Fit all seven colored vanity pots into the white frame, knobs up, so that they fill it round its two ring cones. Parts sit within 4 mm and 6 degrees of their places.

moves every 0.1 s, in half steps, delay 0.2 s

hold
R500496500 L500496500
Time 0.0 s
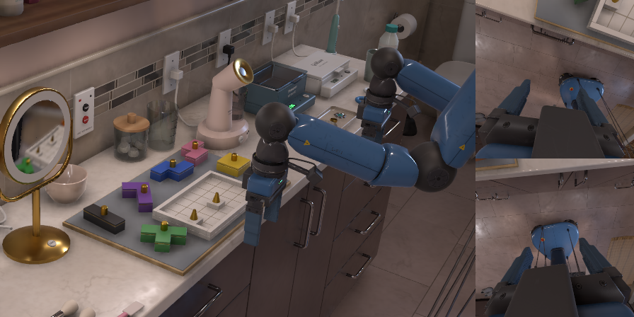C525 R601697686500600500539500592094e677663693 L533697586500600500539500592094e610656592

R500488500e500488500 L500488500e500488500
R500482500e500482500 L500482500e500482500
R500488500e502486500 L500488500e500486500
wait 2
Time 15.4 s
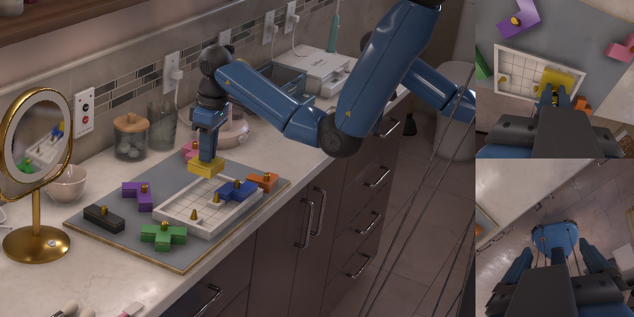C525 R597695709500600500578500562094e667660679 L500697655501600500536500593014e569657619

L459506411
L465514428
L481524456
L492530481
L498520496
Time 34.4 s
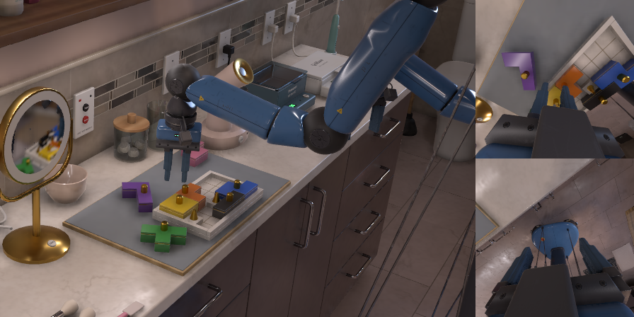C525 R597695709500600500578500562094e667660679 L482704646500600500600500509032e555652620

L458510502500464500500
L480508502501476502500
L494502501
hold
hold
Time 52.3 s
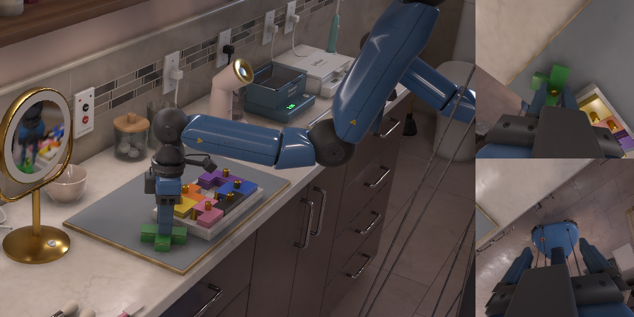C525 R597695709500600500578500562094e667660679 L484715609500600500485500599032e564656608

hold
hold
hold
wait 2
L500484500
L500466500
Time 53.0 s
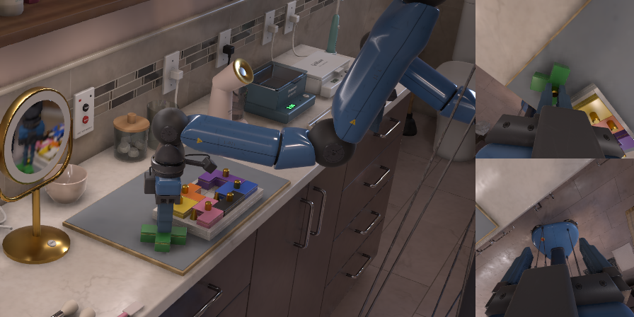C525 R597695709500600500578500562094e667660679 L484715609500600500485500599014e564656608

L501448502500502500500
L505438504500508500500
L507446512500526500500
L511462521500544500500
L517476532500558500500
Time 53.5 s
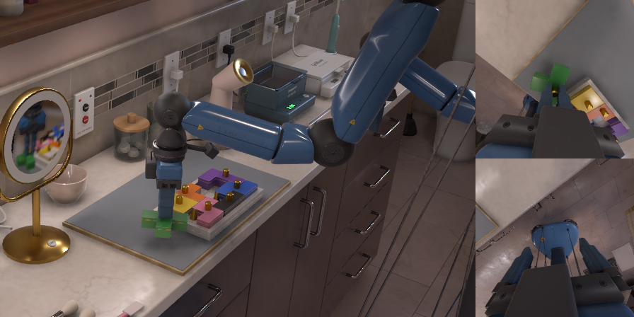C525 R597695709500600500578500562094e667660679 L484703609500600500490500600014e564656608

L520486541500566500500
L523492547500568500500
L525496550500568500500
L526500552500568500500
L526500552502566499500
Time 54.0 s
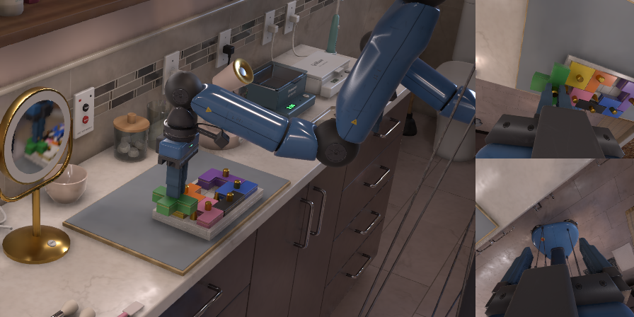C525 R597695709500600500578500562094e667660679 L490698620500600500548500588014e568657611

L525498550502566499500
L525498550500568500500
L526498552500568500500
L526500552500568500500
L527500549500568500500
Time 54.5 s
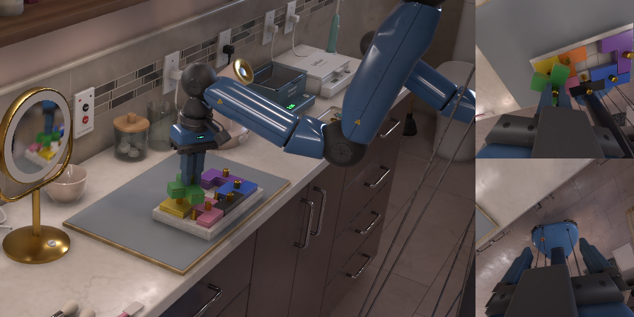C525 R597695709500600500578500562094e667660679 L497698634500600500591500541014e572658614

L527498549500566500500
L525498550500564500500
L525500550502560499500
L522508545502542499500
L518516533500520500500
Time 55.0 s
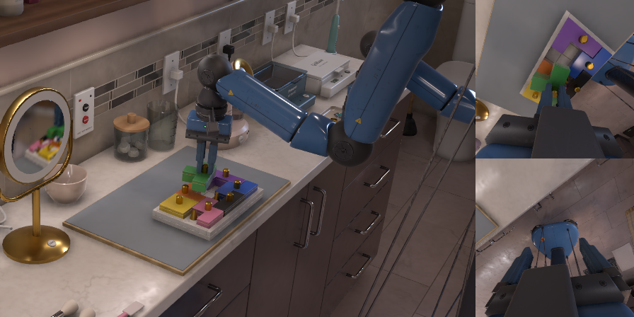C525 R597695709500600500578500562094e667660679 L504698649500600500597500478014e575659616

L511524521500508500500
L505528509
L501518502
hold
hold
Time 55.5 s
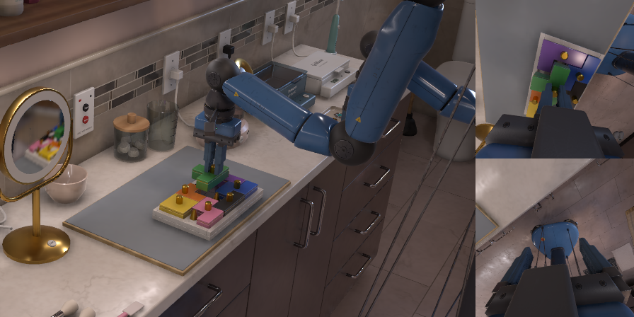C525 R597695709500600500578500562094e667660679 L507704655500600500593500463014e576659617

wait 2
L500500500
L500504500
L500508500
L500512500
L502518499
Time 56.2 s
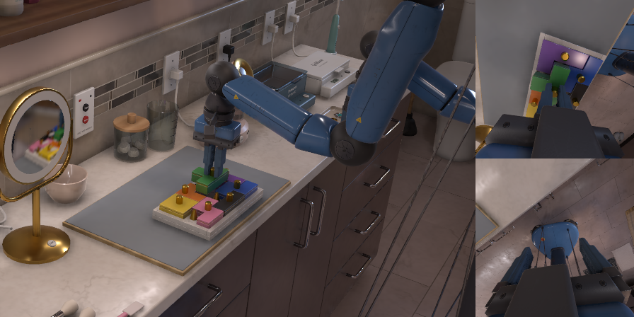C525 R597695709500600500578500562094e667660679 L507705655500600500593500463014e576659617

L502522499
L500522500
L500516500
L500510500
L502506499
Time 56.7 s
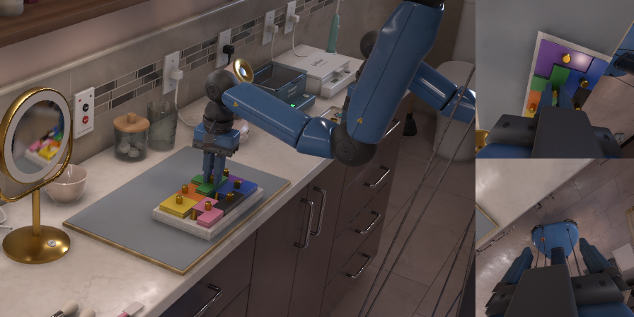C525 R597695709500600500578500562094e667660679 L507711655500600500593500463014e577659617

hold
hold
L500500500
hold
L500502500500500500513
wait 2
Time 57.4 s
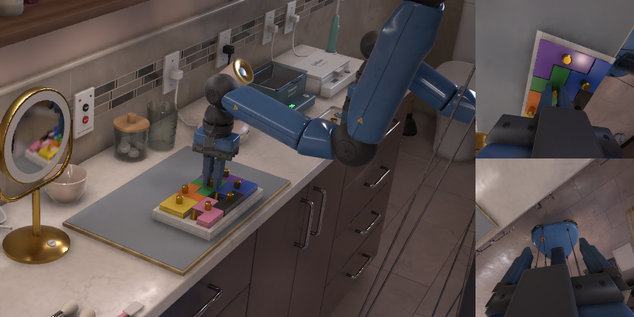C525 R597695709500600500578500562094e667660679 L507712655500600500593500463014e577659617

hold
L500496500
L500482500
L502466499
L507448496
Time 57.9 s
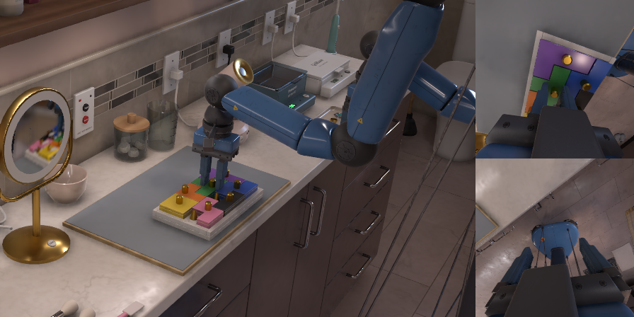C525 R597695709500600500578500562094e667660679 L507711655500600500593500463027e577659617

L518440490500500500511
L546454475
L572476461500500500522
L584490454
L582496453499500498519
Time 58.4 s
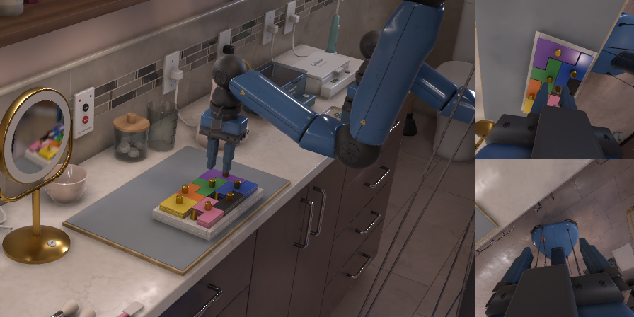C525 R597695709500600500578500562094e667660679 L514699652500600500593500463034e584660612

L562500464
L540502478
L518502490
hold
hold
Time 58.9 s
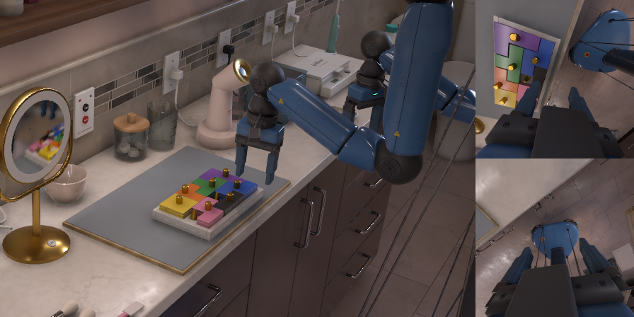C525 R597694709500600500578500562094e667660679 L532698642500600500593500463060e599661604

hold
hold
hold
hold
hold
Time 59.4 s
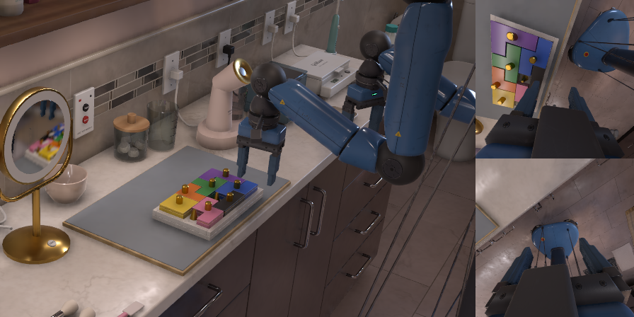C525 R597695709500600500578500562094e667660679 L531698642500600500593500463060e598661604

hold
hold
hold
hold
hold
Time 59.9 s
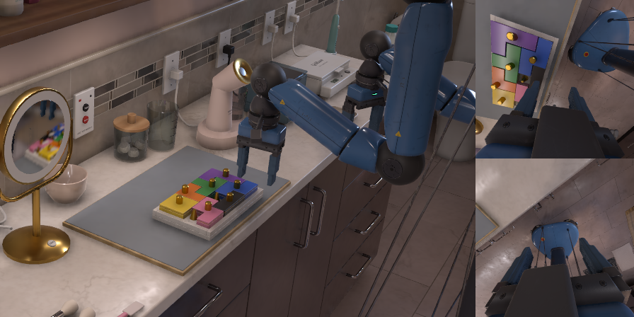C525 R597695709500600500578500562094e667660679 L531698642500600500593500463060e598661605

hold
hold
hold
hold
hold
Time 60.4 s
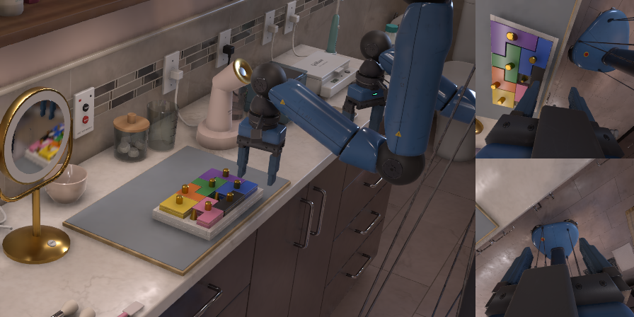C525 R597695709500600500578500562094e667660679 L531698642500600500593500463060e598661605

done
